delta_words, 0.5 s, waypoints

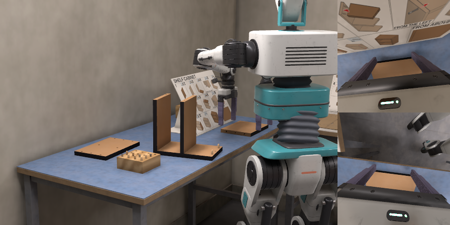R 465 566 2367, 0 100 0, -56 0 -83, 128. L 297 567 2478, 0 100 0, 55 0 83, 128. Base. Camera 605, 0 21 98, 100 0 0

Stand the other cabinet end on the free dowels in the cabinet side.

R left 10 down 25 away 6 tipleft 1 L right 9 down 24 near 6 tipaway 0 B500500500
